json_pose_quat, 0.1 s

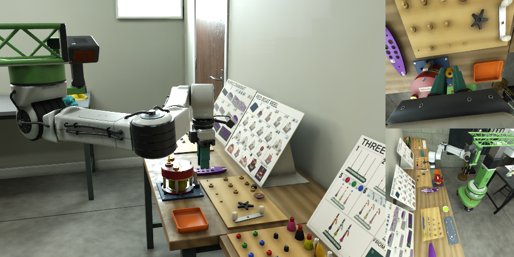R 799 -26 127, 0 0 -100, -9 -100 0, 19. Base. Camera 372 -1070 564, 34 90 -27, 94 -35 -1
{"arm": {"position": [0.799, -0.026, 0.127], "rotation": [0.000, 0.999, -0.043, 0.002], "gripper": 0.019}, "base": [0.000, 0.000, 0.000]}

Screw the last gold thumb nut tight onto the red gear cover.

{"arm": {"position": [0.792, 0.013, 0.135], "rotation": [0.000, 0.981, 0.196, 0.001], "gripper": 0.000}}
